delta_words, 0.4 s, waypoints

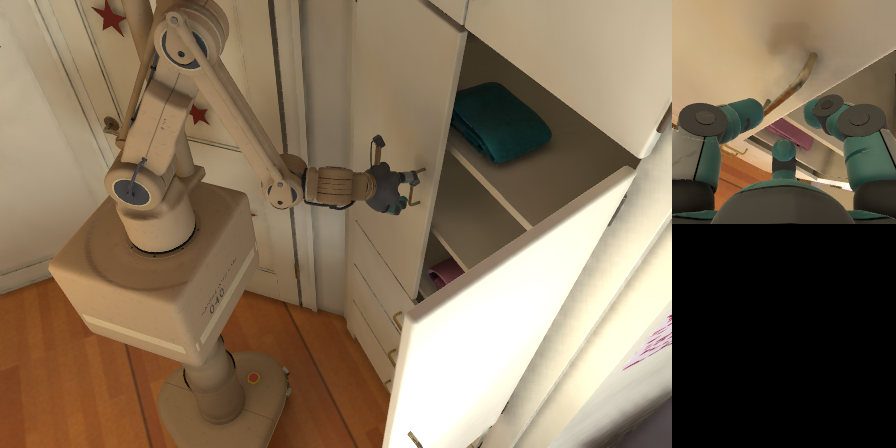R 147 846 873, 71 50 50, 57 0 -82, 38, tips 0 -29 119, 25 14 119, -25 15 119. Camera 2171, 0 74 67, 100 1 0

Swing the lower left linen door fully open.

R right 28 down 20 away 19 ccw 2 tipright 1 close 17t500510500i491495502m508495502
